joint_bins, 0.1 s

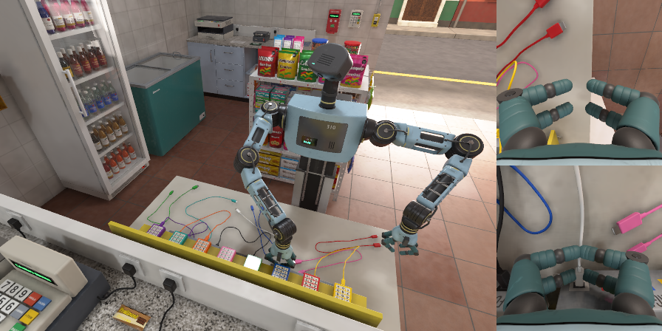R joints 74 9 -112 64 86 -62 -32, 488 -38 20, -2 0 -100, -1 100 0, 0, tips 19 -4 107, 19 6 108, -19 11 107, -19 -10 107. L joints 40 94 -74 123 73 -60 -59, 312 390 96, 1 0 -100, 5 100 0, 16, tips 19 16 109, 19 -16 109, -19 -16 109, -19 16 109. Torso joints 784. Base. Camera 1124 64 1013, -74 -29 -61, -36 93 0

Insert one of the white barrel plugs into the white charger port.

127 127 129 125 129 128 126 1 128 128 128 128 128 128 128 128 128 128 128 128 128 128 128 128 128 128 128 36 128 128 128 128 128 128 128 128 128 128 128 128 128 128 128 128
